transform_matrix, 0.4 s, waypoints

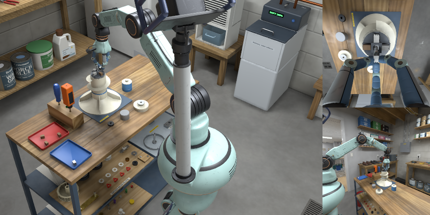R 559 -286 1001, 3 7 -100, 71 -70 -3, 7, tips 0 -13 146, 12 6 146, -7 4 143. Base. Camera -331 1099 2045, 29 -72 -63, -92 -40 3
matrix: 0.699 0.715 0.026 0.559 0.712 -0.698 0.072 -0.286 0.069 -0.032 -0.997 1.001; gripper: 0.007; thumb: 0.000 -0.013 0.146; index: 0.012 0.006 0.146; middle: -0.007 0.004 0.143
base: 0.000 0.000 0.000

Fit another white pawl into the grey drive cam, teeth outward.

matrix: 0.698 0.715 0.026 0.560 0.712 -0.698 0.072 -0.284 0.069 -0.031 -0.997 0.990; gripper: 0.000; thumb: 0.001 -0.004 0.141; index: 0.004 -0.004 0.140; middle: -0.004 0.002 0.142
